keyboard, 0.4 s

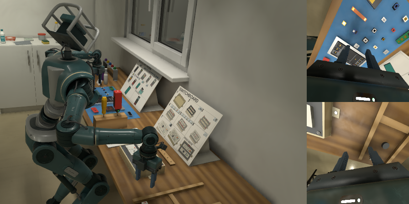R 30 740 940, -1 100 1, 83 1 -56, 61. L -353 697 1955, 0 100 0, 65 0 76, 48. Base. Camera 814, 3 38 92, 100 -9 0

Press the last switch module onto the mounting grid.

R> d9 f5 s76 e30
